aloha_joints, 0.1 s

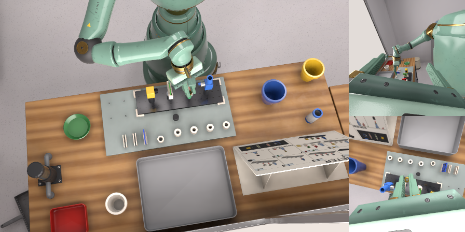R joints 47 51 -48 122 86 -114 -88, 463 -250 251, 40 0 -92, -1 -100 0, 12. L joints 51 41 -25 109 -69 86 -97, 381 103 523, -26 -96 -7, -87 26 -42, 110. Torso joints 413. Base. Camera 794 -536 1367, -25 17 -96, 54 84 1
[0.896, 0.721, -0.441, 1.908, -1.207, 1.495, -1.701, 1.00, 0.828, 0.887, -0.833, 2.127, 1.498, -1.993, -1.539, 0.11, 0.413, 0.000, 0.000, 0.000]

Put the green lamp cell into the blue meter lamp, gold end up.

[0.895, 0.722, -0.440, 1.908, -1.206, 1.495, -1.701, 1.00, 0.868, 0.784, -0.913, 2.166, 1.501, -2.052, -1.506, 0.00, 0.413, 0.000, 0.000, 0.000]
